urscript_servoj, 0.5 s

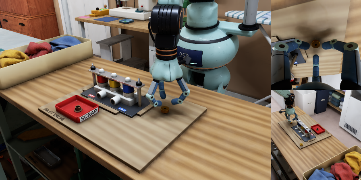R joints -21 46 78 -4 48 -28, 539 217 47, 0 0 -100, 62 78 0, 36, tips 0 -26 133, 23 13 133, -23 13 132. Torso joints 270. Base. Camera 1068 603 436, -64 -62 -46, -68 73 -4
servoj([-0.3679, 0.8096, 1.3676, -0.0690, 0.8314, -0.4881])
rq_move(190)
set_thumb([0.000, -0.026, 0.133])
set_index([0.023, 0.013, 0.133])
set_middle([-0.023, 0.013, 0.132])
set_torso([0.270])
set_base([0.000, 0.000, 0.0000])

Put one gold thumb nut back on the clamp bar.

servoj([-0.3626, 0.8662, 1.3543, -0.0703, 0.7871, -0.4906])
rq_move(191)
set_thumb([0.000, -0.026, 0.132])
set_index([0.022, 0.013, 0.133])
set_middle([-0.022, 0.013, 0.132])
